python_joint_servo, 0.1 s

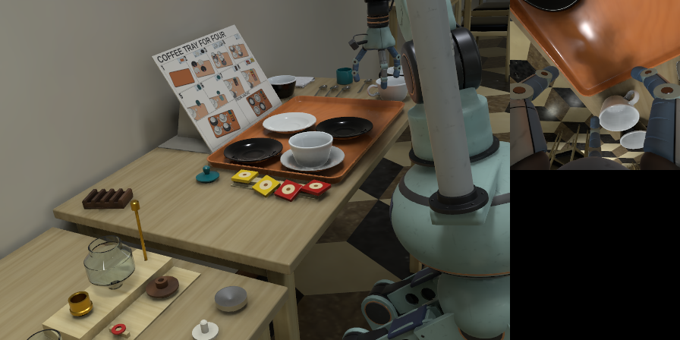R joints 62 32 92 12 52 -9, 234 -473 867, -1 1 -100, 50 -87 -1, 116, tips 0 -66 146, 57 34 147, -57 33 147. Torso joints 190. Base. Camera -252 1000 1305, 49 -77 -41, -86 -50 -11
arm.servo_j([1.081, 0.563, 1.609, 0.206, 0.902, -0.158])
arm.gripper.move(0.116)
arm.move_thumb(0.000, -0.066, 0.146)
arm.move_index(0.057, 0.034, 0.147)
arm.move_middle(-0.057, 0.033, 0.147)
torso.move(0.190)
base.move(0.000, 0.000, 0.000)

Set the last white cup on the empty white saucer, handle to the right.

arm.servo_j([1.133, 0.700, 1.377, 0.188, 0.997, -0.179])
arm.move_thumb(0.000, -0.066, 0.147)
